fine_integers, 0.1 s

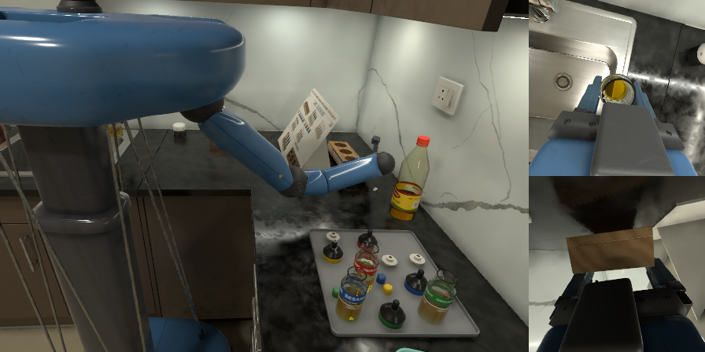R 461 -743 59, 88 7 -47, -8 100 0, 91. L 656 276 128, 50 5 -87, 10 -99 0, 53. Base. Camera -675 -368 616, 88 -1 -48, 1 -100 5
46132,-74320,5916,-860,20626,524,9147,65563,27601,12785,-30040,-1578,-8042,5345,0,0,0

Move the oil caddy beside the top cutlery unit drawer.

45630,-74387,4796,-860,20823,532,8070,65520,27602,12861,-30036,-1579,-8057,4747,2,5,4
